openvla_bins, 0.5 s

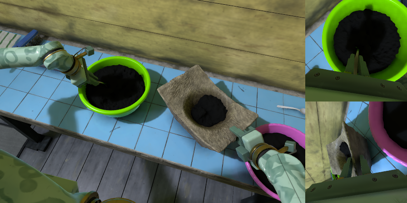R 273 106 681, -17 -29 94, 43 84 34, 24. L -230 -82 822, 36 29 89, 32 86 -40, 12. Camera 766, -1 -53 -85

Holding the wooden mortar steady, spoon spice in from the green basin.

128 128 128 128 128 128 42 127 130 132 151 176 98 5
